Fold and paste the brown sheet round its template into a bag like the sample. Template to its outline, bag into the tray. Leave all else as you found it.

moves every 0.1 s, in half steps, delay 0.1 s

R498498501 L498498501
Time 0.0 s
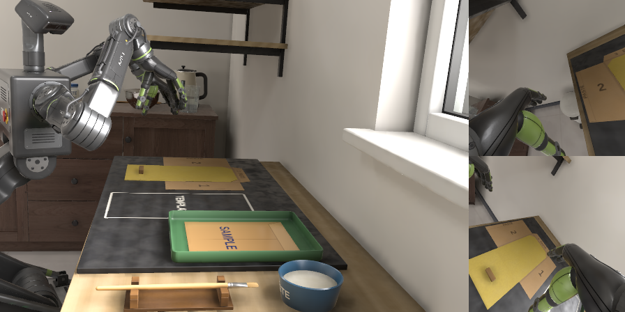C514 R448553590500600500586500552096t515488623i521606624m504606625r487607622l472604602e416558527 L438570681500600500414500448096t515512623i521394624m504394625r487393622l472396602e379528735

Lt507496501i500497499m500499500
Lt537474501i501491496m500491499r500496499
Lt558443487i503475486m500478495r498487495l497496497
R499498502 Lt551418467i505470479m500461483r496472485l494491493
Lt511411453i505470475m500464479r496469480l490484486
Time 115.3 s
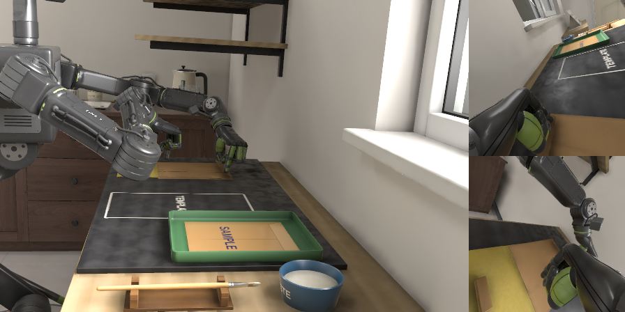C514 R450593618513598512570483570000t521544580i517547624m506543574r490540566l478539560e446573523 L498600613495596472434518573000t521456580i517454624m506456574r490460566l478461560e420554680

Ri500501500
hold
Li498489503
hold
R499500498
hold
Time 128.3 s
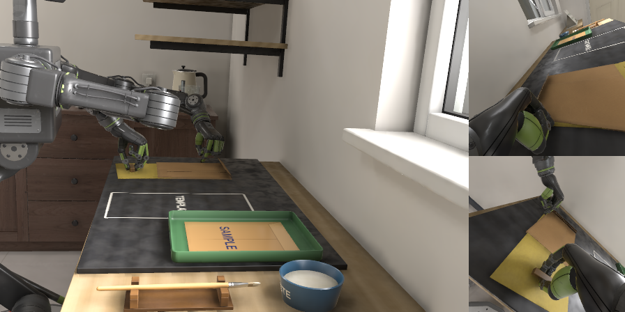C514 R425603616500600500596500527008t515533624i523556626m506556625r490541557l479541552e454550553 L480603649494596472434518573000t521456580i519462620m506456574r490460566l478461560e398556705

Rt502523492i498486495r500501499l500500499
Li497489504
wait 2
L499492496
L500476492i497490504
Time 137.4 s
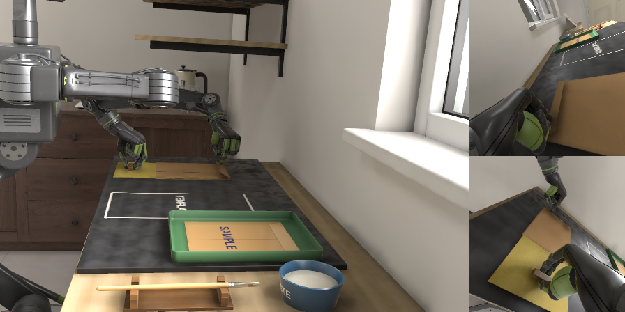C514 R424602617500600499600500509009t515531625i523555625m507556625r490543556l478542551e453539563 L494601641495596471437519575000t521456580i517452624m506456574r490460566l478461560e411555693

Rt500496500i500505500m500505500
Rt500491500i501514500m500512500r500498503l500499504 Li500503499
Rt500494500i500512500m500510500r500497504l500499503 Li500501500
Rt500498500i500508500r500499505l501498506 Li500502499
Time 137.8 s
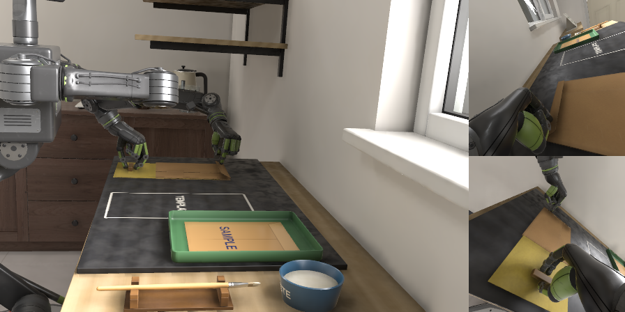C514 R424602617500600499600500509020t515526625i524561625m507562625r490543556l478541551e453539563 L494601641495596471437519576000t521456580i517452624m506456574r490460566l478461560e411555693

Rr500499503l500500503
Rl500500503
Rt500501500i500499500r500500502l500500502 Li500502499
Rr500500502
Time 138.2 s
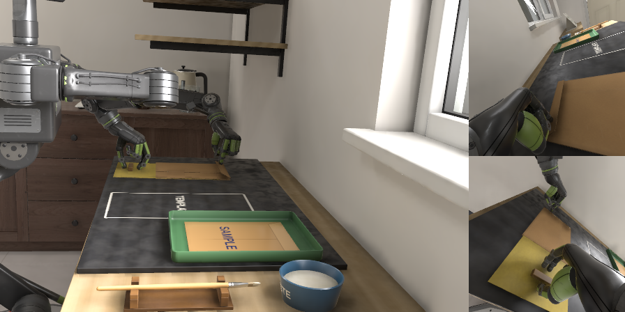C514 R425602617500600499600500509030t515524625i524569625m507569625r490540562l478540557e453539563 L494601641495596471437519576000t521456580i517454624m506456574r490460566l478461560e411555693

R498496499r500500502
R498492499r500500502l501500501e501482502
R500486500r500500502e499468504
R500472500r500500502e499452502
R498456499l500499501e498440499
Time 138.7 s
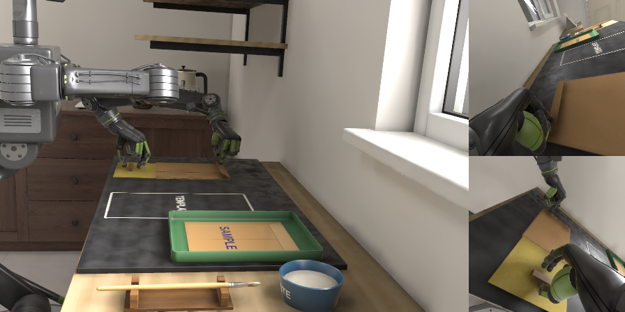C514 R424601617500600499600500509029t515525625i524568625m507569625r490540564l478540558e452535563 L494601641495596471437519576000t521456580i518454624m506456574r490460566l478461560e411556693

R498448499e494434498
R498450499e495448495
R500468500e497474495
Li500501500
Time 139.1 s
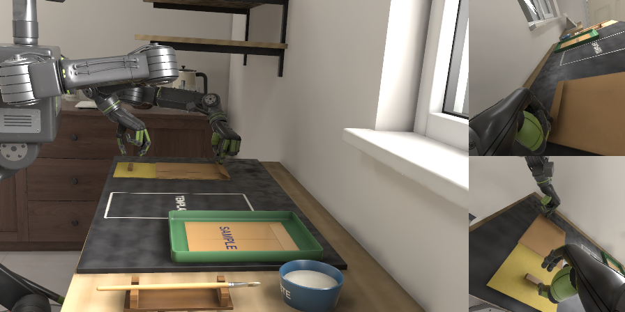C514 R424593617500600499600500509029t515525625i524568625m507569625r490540566l478539560e451523563 L494601641495596471437519576000t521456580i518454624m506456574r490460566l478461560e411556693

hold
hold
Rt505502500i500505501 Li500498500
Rt528514497i502523500m500514504r500499507l500500501
Rt547534485i503550491m500539503r498507532l500500514
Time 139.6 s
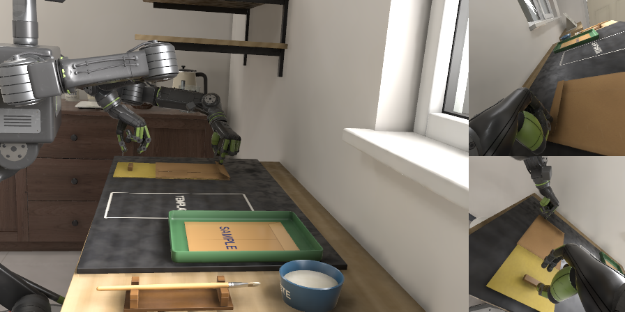C514 R424590617500600499600500509029t516525625i524569626m507569625r490540566l478539560e451522563 L494601641495596471437519576000t521456580i517453624m506456574r490460566l478461560e411556693

Rt547552469i502559479m498569488r494547553l492523541 Li499498501
Rt522560457i501547476m498566476r491592534l483566536
Rt497550461i500528480m498543475r493591504l480580511
Rt486530476i500512489m499517485r499557482l484560487 Li499498500
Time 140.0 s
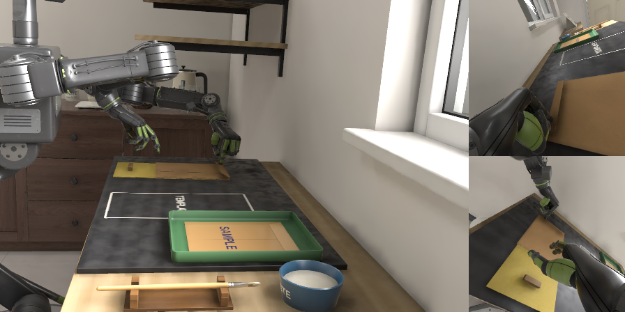C514 R424590617500600499600500509043t571574597i526630609m506634618r484582621l472560601e451522563 L494601641495596471437519576000t521456580i517453624m506456574r490460566l478461560e411556693

Rt491510492i499501499m499504496l494521489
Rt496494505i493478518m499484512r501495503l498504496 Li499497500
Rt495479513i490448527m499430519r503455517l503480512
Rt484465513i493423520m501400488r506413497l512444510
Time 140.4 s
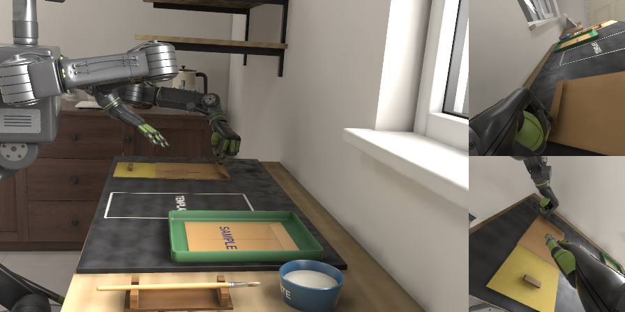C514 R424590617500600499600500509025t559601576i524634607m504648607r483637605l457618590e451522563 L494601641494596471437519576000t521456580i517453624m506456574r490460566l478461560e411556693

Rt472457504i497433507m502416460r507415460l519425481
Rt470461495m502460456r504448451l516443460 Li499496501
Rt479474493i500486497m501491478r502486467l511477461 Li499495501
Rt490490495i500497499m501498493
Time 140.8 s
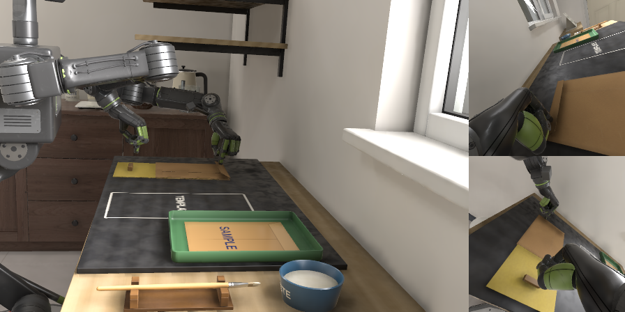C514 R424590617500600499600500509000t533557585i517555627m506545584r490541580l474541579e451522563 L494601641494596471437519576000t521456580i517453624m506456574r490460566l478461560e411556693

Rt497498498i500496499m501500494r500500494l501500494 Li499494501
R515500498502490499500t499499499i500498499l500500498 Li499494501
R544502497503476495500t498498499i500498499m500500497 Li498493502
R567506497504466493500 Li498492502
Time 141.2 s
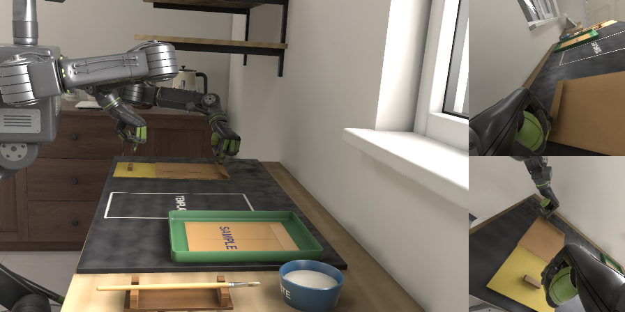C514 R426590618501600500599499512000t523546581i517549625m507544575r490540567l478539560e452522561 L493601641494596471437519576000t521456580i517452624m506456574r490460566l478461560e411556693

R573506496504462491500i500499500
R571506496504462491500i500498500e509492420
R571506496504462491500i500499500e504494420
R571506498504462491500i500501500e502500422 Li498492502
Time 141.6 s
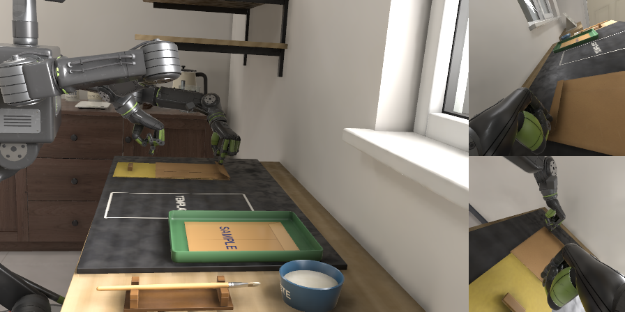C514 R440592618506600503592493538000t521544580i517548624m506543574r490540567l478539560e454521545 L493601641494596471437519576000t521456580i517452625m506456574r490460566l478461560e411556693

R573506496505462489500i500501500e499506423 Li498492502
R569510497504464491500e497508433 Li498491502
R563514498504468493500e496510443
R556522500503478495500i500502501
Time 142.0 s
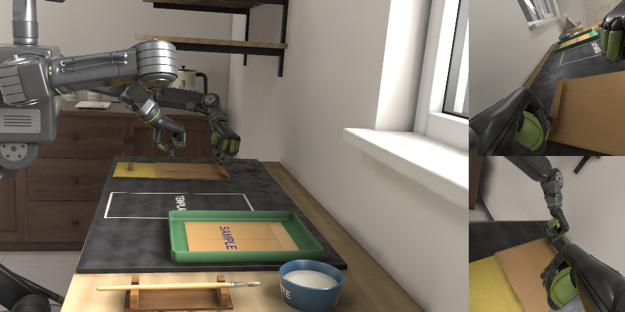C514 R454593618511599508580486559000t521544580i518546624m506543574r490540567l478539560e454521529 L493601641494596471437519576000t521456580i517451625m506456574r490460566l478461560e411556693

R547536502503490497500t500501500 Li498491502
R532542502 Li498490502
R514534502
R502520501
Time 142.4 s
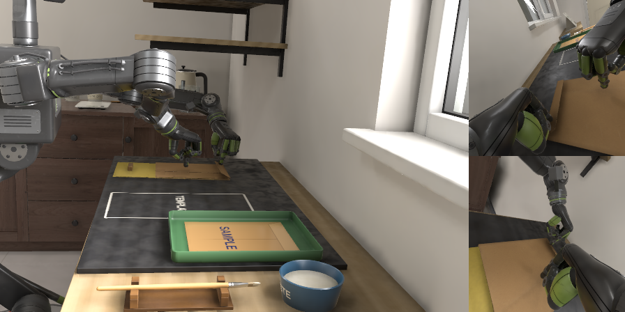C514 R466600618513599512570483569000t521544580i518547624m506543574r490540567l478539560e454527525 L493601641494596471437519576000t521456580i517451625m506456574r490460566l478461560e411556693

Li498489502
R499504498i499501500 Li498490502
Li498489502
Ri499502501
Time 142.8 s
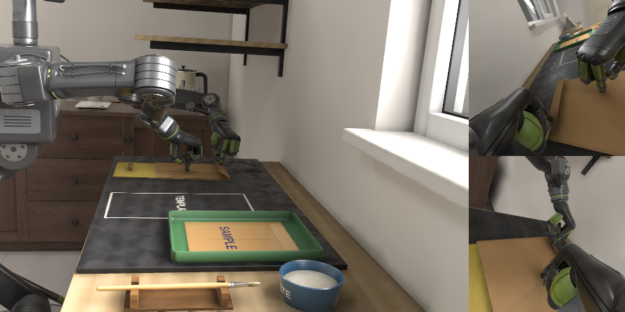C514 R466603619513598512570482569000t521544580i518547624m506543574r490540567l478539560e455529525 L493601641494596472437519576000t521456580i517451625m506456574r490460566l478461560e411556693

R501506498 Li498489502
R501514498
R501520496 Li498489502
R499528496i499502501e502510507 Li498489502
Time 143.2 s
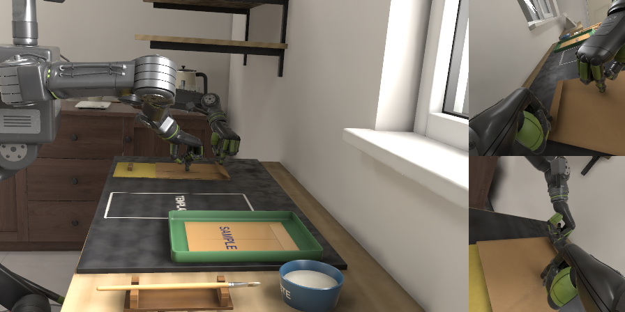C514 R467603619513598513570482569000t521544580i518546624m506543574r490540567l478539560e455530525 L493601641494596472437519576000t521456580i517450625m506456574r490460566l478461560e411556693

R497530495e502510507
R497530495i499504502
Ri499505502
Ri499506502
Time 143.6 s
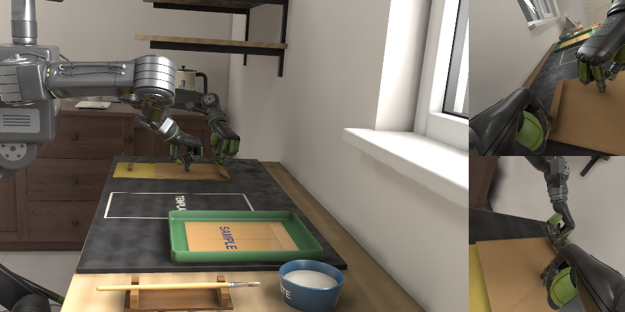C514 R467603619514598513570480569000t521544580i518545623m506543574r490540567l478539560e455530525 L493601642495596472437519576000t521456580i517450625m506456574r490460566l478461560e411556693

Ri499507502
L497520495
Ri498508502 L499510496
Ri499507502 L496504491
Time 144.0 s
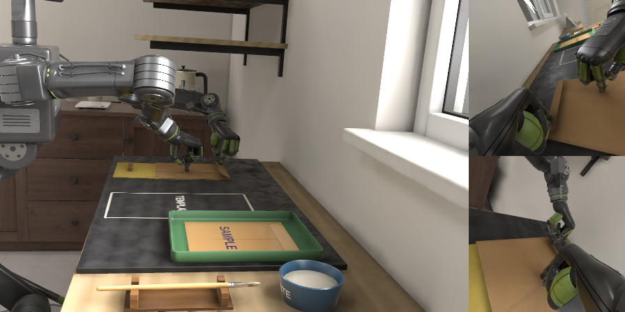C514 R467603619514598513570480569000t521544580i518545623m506543574r490540567l478539560e455530525 L493601642495596472437519576000t521456580i517449625m506456574r490460566l478461560e411556693

Ri498510503 L492500483
Ri498511503 L489498480
L488500482i499494501
Ri498509503 L489508487i499497500
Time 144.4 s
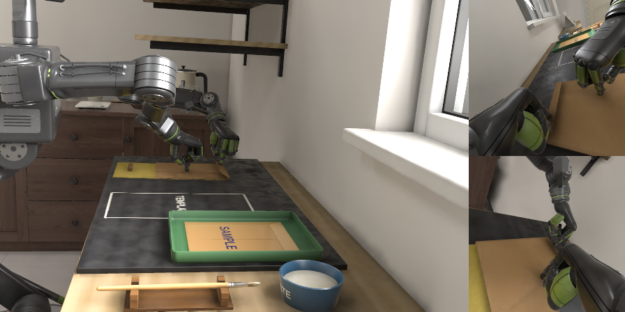C514 R467603619514598514570481569000t521544580i518544623m506543574r490540567l478539560e455529525 L492601640494596473437517576000t521456580i516445627m506456574r490460566l478461560e411555694

Ri498512504 L490518491i499498500
Ri498510503 L491528494i500499500
Ri498511503 L489536495i500501499
Ri498512503 L487540495i500499500
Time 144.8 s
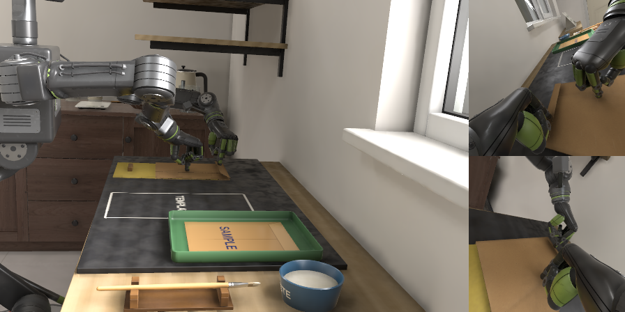C514 R467603619514598514570481569000t521544580i518545624m506543574r490540567l478539560e455529525 L491600638495596472437519575000t521456580i516445626m506456574r490460566l478461560e410556694

Li500500499
hold
Ri498512503 Li500501499
Li500502499
R501526496i498513503 L491534496i500502499
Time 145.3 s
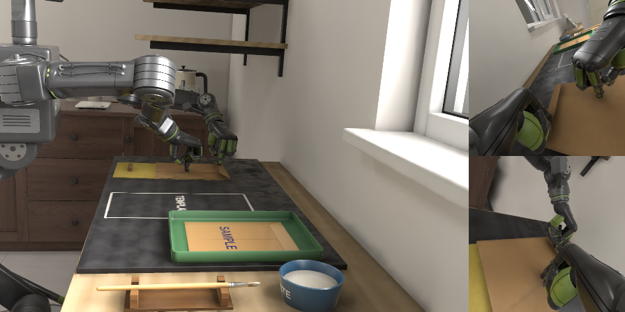C514 R466603619514598514570481569000t521544580i518545624m506543574r490540567l478539560e455530525 L491601638496596471437520575000t521456580i516445626m506456574r490460566l478461560e409556695

R501518496 L495526495i500503499
R501512496i497513504 L497518495i500503499
R502506494i497514503 L501510496i500504498
R502504494 L501508498i500503499
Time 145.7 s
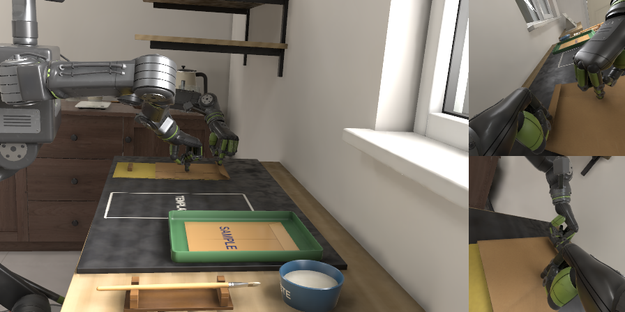C514 R466603619513598513570481569000t521544580i517547624m506543574r490540567l478539560e455529525 L492600637495596471437519575000t521456580i516448626m506456574r490460566l478461560e410556694

R503504497 Li500502499
hold
hold
Li500499500
R500506492i499505502
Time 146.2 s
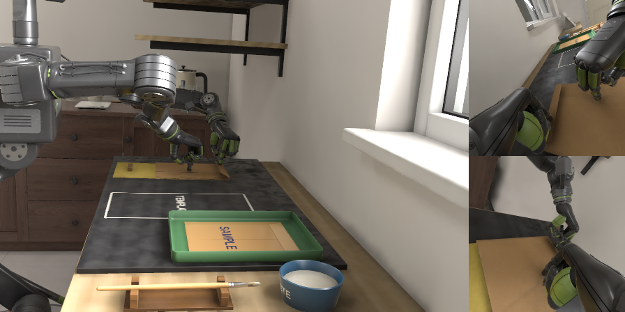C514 R466603618513598512570482569000t521544580i516554625m506543574r490540567l478539560e455529525 L493600637494596472437518576000t521456580i517451625m506456574r490460566l478461560e411556693

R503506482
R505506472i499503501 Li500498500
R504508468
R501508473 Li499498500
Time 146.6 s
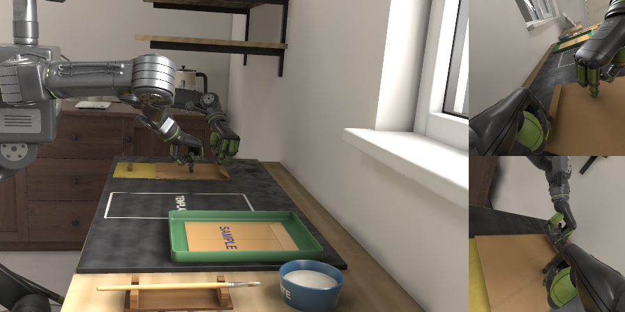C514 R467603615513598513570482569000t521544580i515560627m506543574r490540567l478539560e454529522 L493600637494596472437518576000t521456580i517451625m506456574r490460566l478461560e411555693

Ri500496499
Ri501493499
Ri501492498 Li499497500
R499504496i501491498
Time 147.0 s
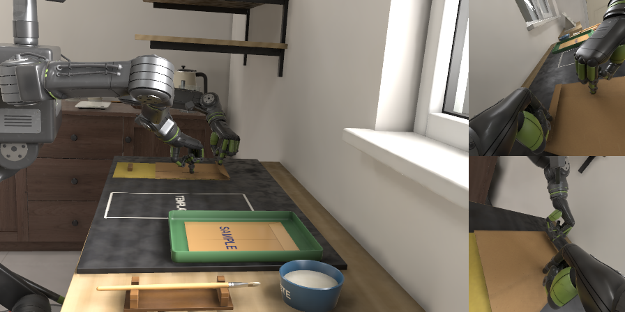C514 R467603613513598513570482569000t521544580i515559627m506543574r490540567l478539560e453529519 L493600637494596472437518576000t521456580i517451625m506456574r490460566l478461560e411555693

R500502485i501493498
R502502469i501493498 Li499497500
R503504455i501493498e488492466 Li499497500
R505504450i501491497e485490461 Li499496500
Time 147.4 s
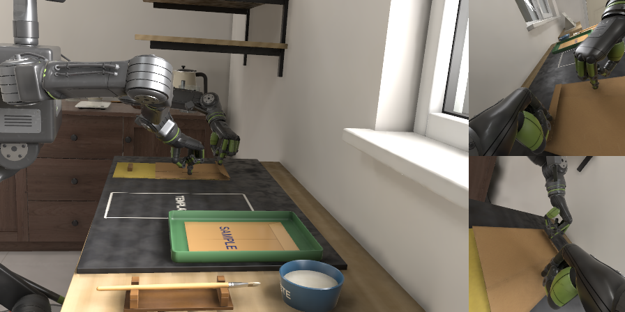C514 R468603609513598512570482569000t521544580i517551625m506543574r490540567l478539560e453529516 L492600637494596472438518576000t521456580i517450625m506456574r490460566l478461560e411555693

R504502460i501494498e487494463
Re493502480
hold
hold
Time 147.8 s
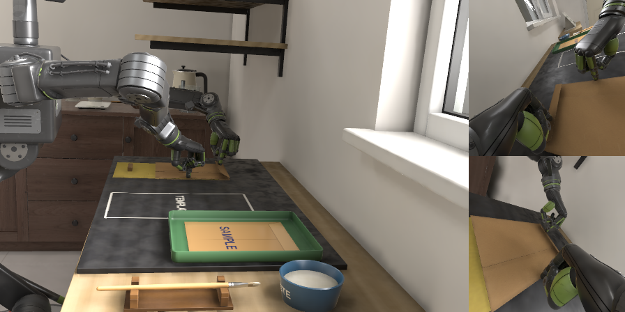C514 R469603602513598512570482569000t521544580i518545624m506543574r490540567l478539560e450528509 L493600637494596472437518576000t521456580i517450625m506456574r490460566l478461560e411556693

Li499495501
R500502494i500499500
R500504484
R502506476i499500500
R503508474i500499500
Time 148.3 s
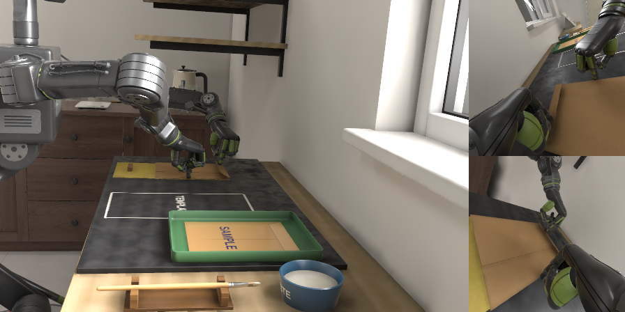C514 R469603602513598512570482569000t521544580i518545624m506543574r490540567l478539560e449528507 L492600637494596472438518576000t521456580i517450625m506456574r490460566l478461560e411556693

R501502482i500501501
Ri500502501
Ri500502501 Li499495501
Ri499502501
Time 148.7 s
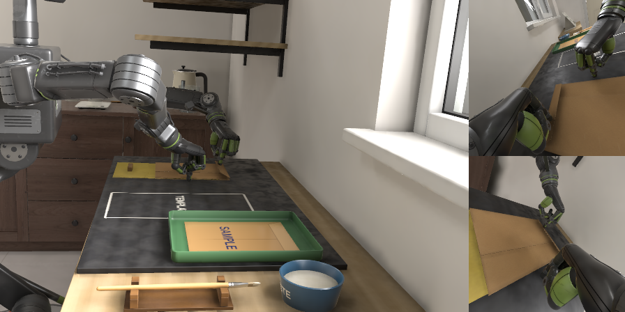C514 R470604597513598512570482569000t521544580i518546624m506543574r490540567l478539560e448529504 L492600637494596472437518576000t521456580i517450625m506456574r490460566l478461560e411556693

hold
Ri499503501 L498502499
Ri499502501 L502486501e502486499
L504472501e502480501
L502460499501498498500i499498500e500476506
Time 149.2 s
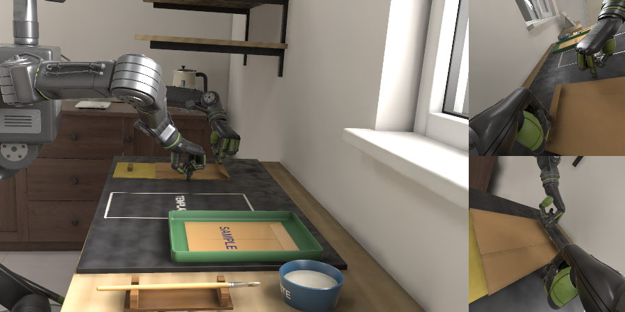C514 R470604597513598512570482569000t521544580i517547624m506543574r490540567l478539560e448529504 L493599637493596473438517576000t521456580i517449625m506456574r490460566l478461560e412555693

L490464491503490497500i500501500
Ri499502501 L473474485505478495500i500502499
L458484479508472494500
Ri499503501 L453486475508470492500
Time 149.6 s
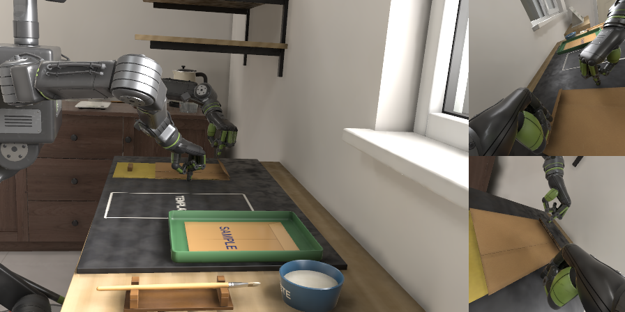C514 R470604597513598512570482569000t521544580i517547624m506543574r490540567l478539560e448529504 L490593635498597475430516569000t521456580i517452625m506456574r490460566l478461560e409549697

L460490479504476493500
Ri499504501 L480494489
L495498497
hold
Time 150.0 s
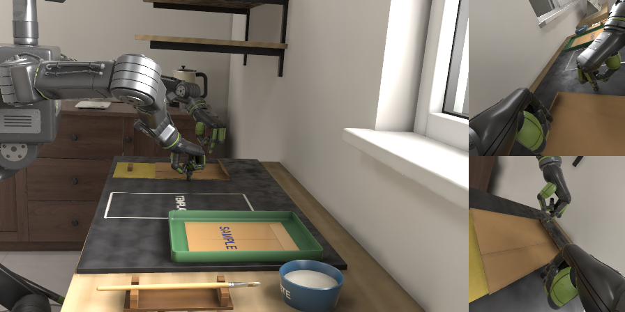C514 R470604597513598512570482569000t521544580i517547624m506543574r490540567l478539560e448529504 L484591632506597479422518560000t521456580i517452624m506456574r490460566l478461560e403544704

Ri499505501
hold
hold
Ri499506502 L498496499
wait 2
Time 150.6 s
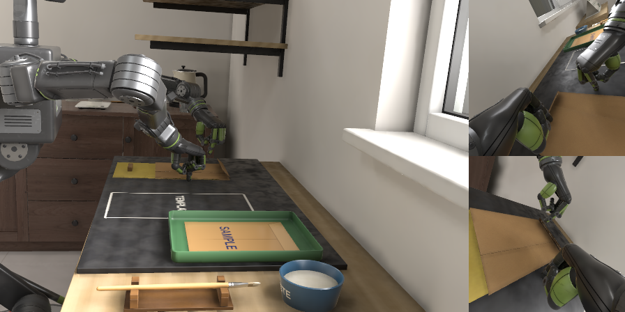C514 R470604597513598512570482569000t521544580i517547624m506543574r490540567l478539560e448529504 L484591632505597478422518560000t521456580i517452624m506456574r490460566l478461560e403544704

hold
R497484503500504500500
R492472508502508499500 L499500498502496501500
R480476520505516495500i500499500 L496502484505486505500
